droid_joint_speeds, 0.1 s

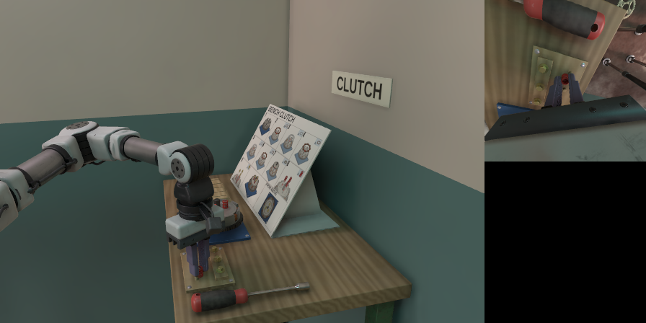R joints -48 98 84 123 80 91 5, 626 -100 30, 0 0 -100, -99 -15 0, 14. Torso joints 569. Base. Camera 345 -682 464, 53 79 -31, 82 -57 -2

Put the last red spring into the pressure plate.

[0.00, 0.03, -0.05, -0.01, -0.05, 0.02, 0.00, 1.00, 0.000, 0.000, 0.000, 0.00]
